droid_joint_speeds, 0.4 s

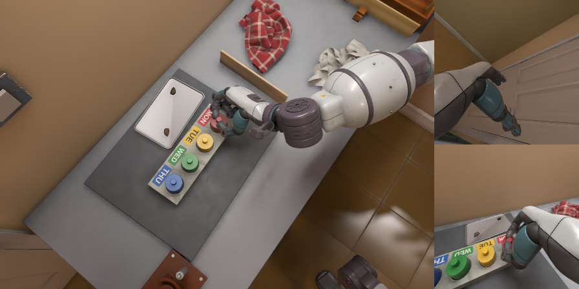R joints 125 37 -92 116 41 -68 119, 786 45 65, 20 51 -84, 94 -33 3, 1, tips 25 43 132, 27 72 136, 9 56 78. L joints 97 115 -30 134 -124 93 0, 493 656 439, 92 36 -18, 40 -81 43, 119, tips 21 14 152, 30 -130 154, 6 -130 154. Torso joints 276. Base. Camera 551 271 870, 22 -22 -95, -62 -78 4

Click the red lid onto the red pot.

[-0.01, 0.01, 0.00, 0.00, -0.01, 0.01, 0.00, 1.00, 0.000, -0.003, 0.001, 0.000, 0.000, 0.000, 0.000, 0.000, 0.000, 0.00, 0.00, 0.00, 0.00, 0.00, 0.00, 0.00, 0.00, 0.000, 0.000, 0.000, 0.000, 0.000, 0.000, 0.000, 0.000, 0.000, 0.000, 0.000, 0.000, 0.000]
